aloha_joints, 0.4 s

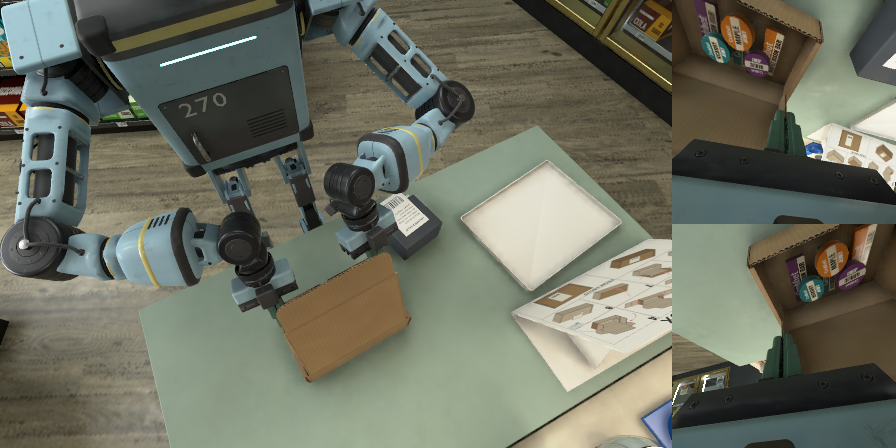R joints 83 23 -91 102 -135 79 82, 499 -49 958, 49 4 -87, -3 100 3, 2. L joints 59 36 -63 116 -148 98 79, 470 174 960, 49 11 -87, -26 96 -3, 2. Torso joints 512. Base. Camera 730 31 1703, -46 11 -88, 35 93 -7
[1.028, 0.622, -1.103, 2.019, -2.587, 1.704, 1.379, 0.02, 1.449, 0.400, -1.585, 1.779, -2.349, 1.382, 1.433, 0.02, 0.512, 0.000, 0.000, 0.000]

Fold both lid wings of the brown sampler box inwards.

[0.939, 0.654, -1.225, 2.085, -2.827, 1.633, 1.489, 0.00, 1.355, 0.435, -1.667, 1.873, -2.612, 1.362, 1.581, 0.00, 0.511, 0.000, 0.000, 0.000]
